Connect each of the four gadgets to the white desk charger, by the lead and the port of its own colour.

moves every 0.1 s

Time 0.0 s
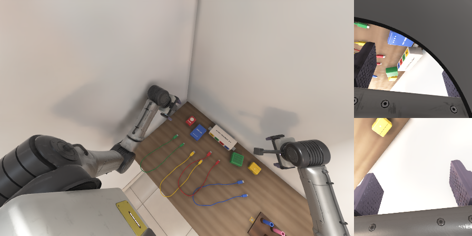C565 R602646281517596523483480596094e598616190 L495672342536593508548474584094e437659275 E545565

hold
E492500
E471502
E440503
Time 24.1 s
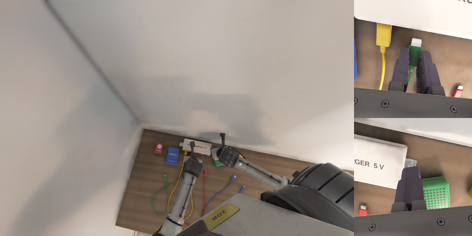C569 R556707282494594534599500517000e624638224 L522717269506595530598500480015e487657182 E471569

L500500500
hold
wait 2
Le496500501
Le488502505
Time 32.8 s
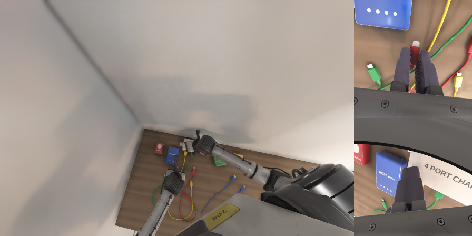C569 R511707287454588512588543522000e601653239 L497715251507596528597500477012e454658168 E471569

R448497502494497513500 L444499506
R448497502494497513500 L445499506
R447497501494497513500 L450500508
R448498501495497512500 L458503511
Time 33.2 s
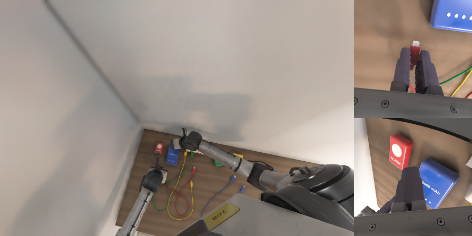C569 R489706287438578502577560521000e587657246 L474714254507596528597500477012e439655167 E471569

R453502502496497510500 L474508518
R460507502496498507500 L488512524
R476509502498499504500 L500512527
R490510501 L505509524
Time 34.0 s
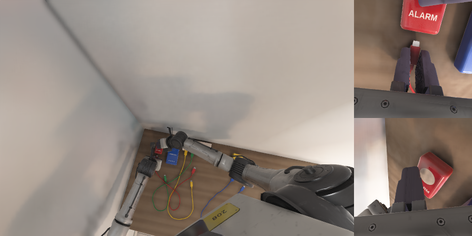C569 R470714288429571497569570520000e571659251 L468720268507596528597500477012e439656180 E471569

R502512498500500500500 L501500500
R504511496
R505512495
R506514494
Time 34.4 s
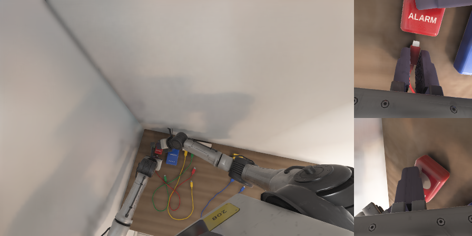C569 R470716288428569497568571520000e571659251 L468720268507596528597500477012e439657180 E471569

hold
hold
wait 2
L502500496
hold
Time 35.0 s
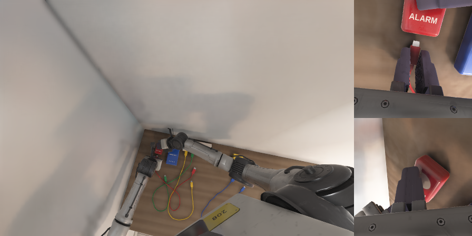C569 R470716288427569496567572520000e571659251 L468720268507596528597500477012e439657180 E471569

L502500496
hold
hold
L502501498
L502501499500501500500
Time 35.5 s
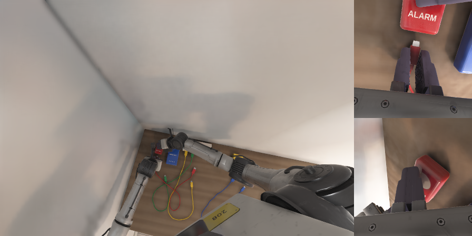C569 R470716288427569496567572520000e571659251 L468720268507596528597500477012e439657179 E471569

R506515494 L502501501
R507516493 L502500504501500500500
L503500506
L504500507
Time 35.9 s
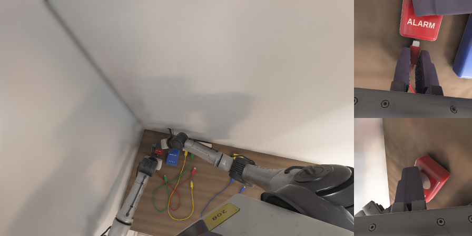C569 R470716288427568496567572520000e572659251 L468720270506595529597500477012e440657181 E471569

L505500508
R507516492 L505500510
R507517491 L506499514
R506517490 L506498515
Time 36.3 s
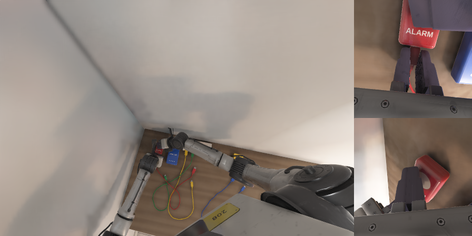C569 R470716288427568497567572520000e572659251 L469721273506596527597500477012e441657185 E471569

L505497513
R504517485
hold
hold
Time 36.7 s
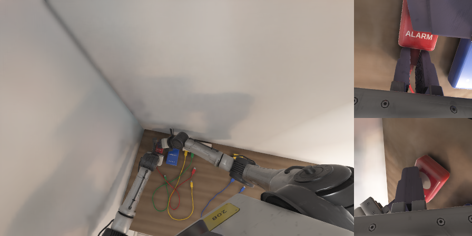C569 R471716289428569499567571521000e572659251 L470721274506596526597500477012e441657186 E471569

R503515487 L502498504
R504514490 L501499502
R505512494 L501499499503500499500
R505510497 L501500497
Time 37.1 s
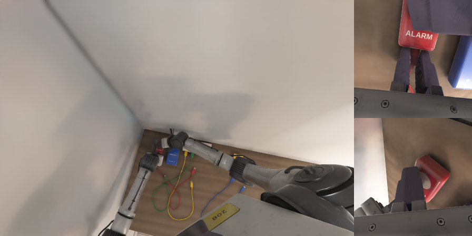C569 R471716289428569497567571520000e572659252 L470720274507596529597500477012e441657185 E471569

hold
R506510498
R506510498500499498500
hold
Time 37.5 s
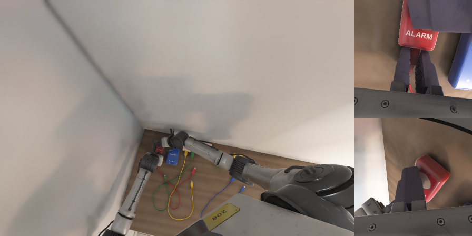C569 R471716290428569496567572519000e572658252 L470721274507595529597500477012e441657185 E471569

hold
R503504499
R501499500 L501500497500500500510
R500498501
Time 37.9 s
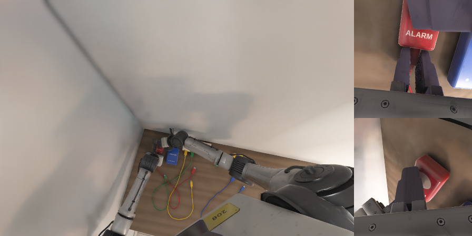C569 R471715290429570496568570519000e571658253 L470720274507595529597500477012e441657185 E471569

hold
hold
hold
hold
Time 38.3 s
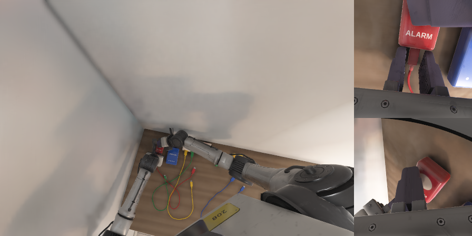C569 R471715290429570496569570520000e571658253 L470720273507595529597500477022e441657185 E471569

R500499499
R501494499
R503488499500501499500 L500500499
R509484497500503497500 L500496499
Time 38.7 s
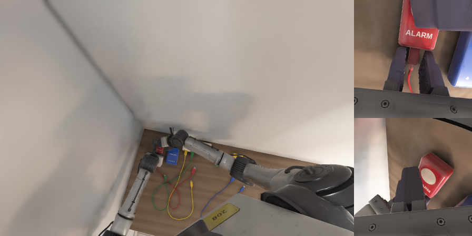C569 R472712289430571497570569519000e572658252 L470720273507595529597500477022e441657185 E471569

R516483492500505494531 L500491500
R526487487501509491500 L500484500
R534493484501512488500 L500479500
R539498482501513487500 L500481499e493498500
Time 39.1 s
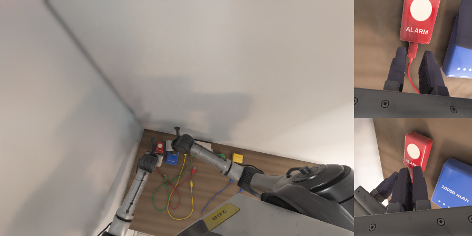C569 R484707284441581507581558510009e579659241 L470713273507595529597500477022e439657184 E471569

R540498482501513486500 L500486500
R540498482501513486500 L500493501
R539499481501513486500
R535500479501513486500 L500500500
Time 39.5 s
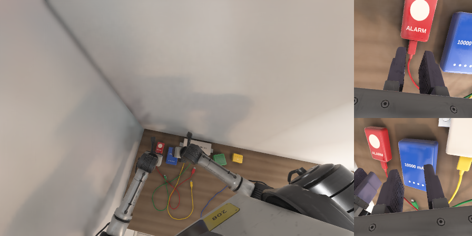C569 R501706276461590517591541494031e586657225 L470710273507595529597500477022e438656184 E471569

R530500478501513486500
R524500476500513486500
R520501475500513486500
R517501475501513486500
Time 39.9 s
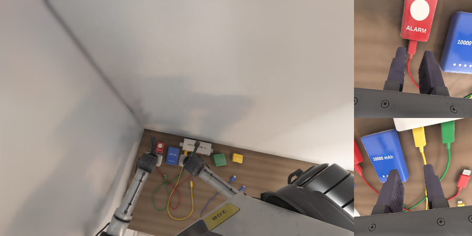C569 R511706266484596524595522476031e585653209 L470710273507595529597500477022e438656184 E471569

R517501474501513486500
R518502474501513486500e490490472
R518504474501512487500e492490476
R518511477501510489500e496491481
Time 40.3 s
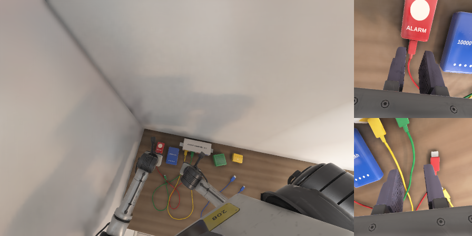C569 R518707256507596526591505459031e581649197 L470710273507595529597500477022e438656184 E471569

R517517479500507492500
R514519485500504496500
R510516491
R505510496
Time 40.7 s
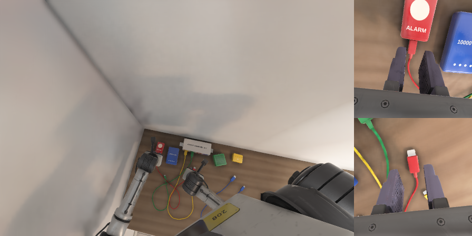C569 R524714250513596526589500455031e581647193 L470710273507595529597500477022e438656184 E471569

L500500500
hold
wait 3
L499500502
hold
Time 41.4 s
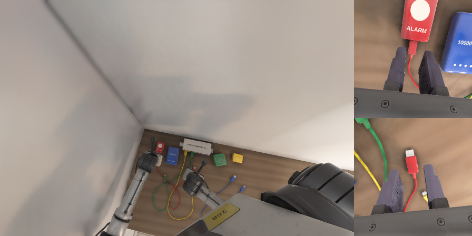C569 R524715250513596526589500455031e582646193 L470710274507595529597500477022e438656184 E471569

L499500502
hold
hold
R500501500
R500505501
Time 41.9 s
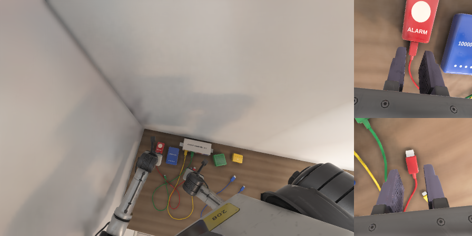C569 R524715250513596526589500455031e582646193 L469710274507595529597500477022e438656184 E471569

R500510502
R500514502
R500516501
R500513501
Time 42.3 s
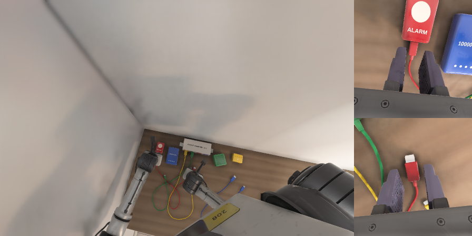C569 R524721251513596526589500455031e581648195 L469710274507595529597500477022e438656184 E471569

R500507501
R500503500
hold
hold
R500500500500501500469
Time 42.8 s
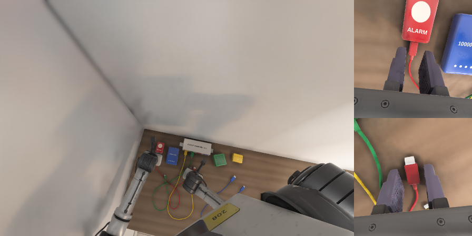C569 R524722251513596526589500455031e580648195 L469710274507595529597500477022e438656184 E471569

hold
hold
hold
R500500500
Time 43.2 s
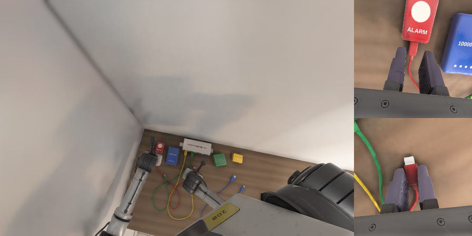C569 R524722251513596526589500454015e580648195 L469710274507595529597500477022e438656184 E471569

hold
hold
hold
R500495500
R501490501500499500500
